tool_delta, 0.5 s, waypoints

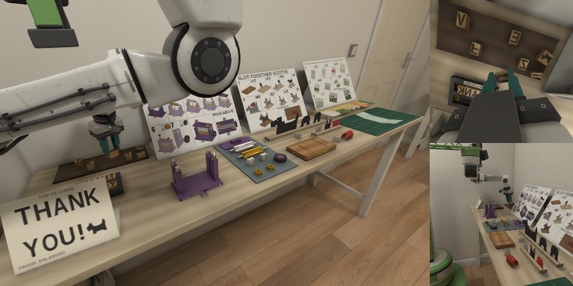R -396 329 617, -20 97 14, 57 -1 82, 29. Base. Camera 414, -2 46 89, 100 4 0

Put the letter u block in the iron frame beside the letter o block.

R430409488523500411492 B500500500
